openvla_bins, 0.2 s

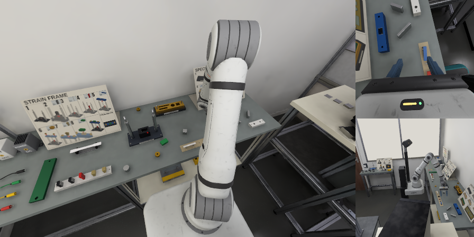R 255 9 828, 54 44 72, 24 74 -63, 66. Base. Camera 734, 0 -67 -75

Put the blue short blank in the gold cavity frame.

152 145 124 130 131 126 153 128 128 128
